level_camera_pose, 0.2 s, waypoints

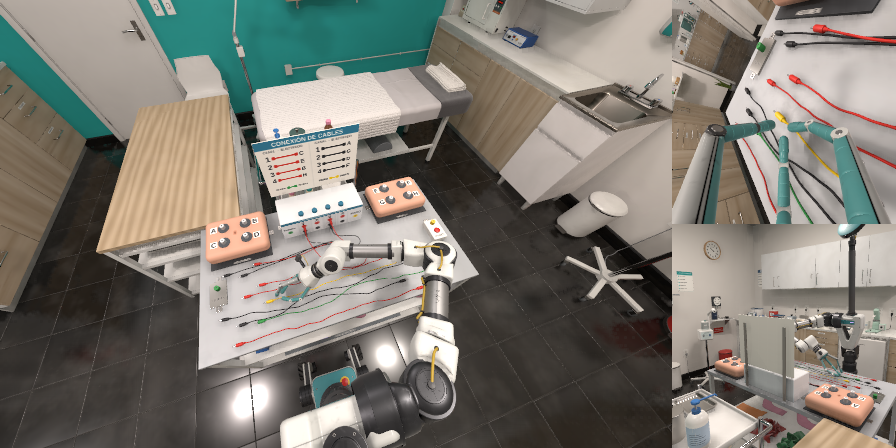R -223 925 258, -73 64 -24, 61 77 20, 19, tips 0 -22 199, 11 7 200, -12 7 200. Base. Camera 969, 0 84 55, 100 0 0
R444731315427564476561577520019t500500500i500500500m500500500 B500500500

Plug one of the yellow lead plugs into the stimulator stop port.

R441733313427564476561577520020t500500501
